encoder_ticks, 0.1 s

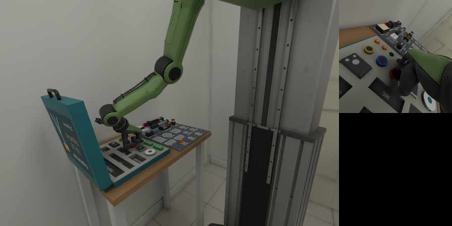R joints 3 21 58 -94 147, 260 -417 815, -2 -3 -100, -90 -44 3, 19, tips 16 23 106, 17 71 107, 6 44 68, -10 41 60. Torso joints 931. Base. Camera 460 237 1159, -52 -81 -27, -83 55 -6
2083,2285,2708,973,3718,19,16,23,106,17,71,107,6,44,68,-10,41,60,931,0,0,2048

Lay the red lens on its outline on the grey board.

2081,2286,2714,967,3717,5,17,31,104,18,62,105,6,44,65,-10,42,57,931,0,0,2048
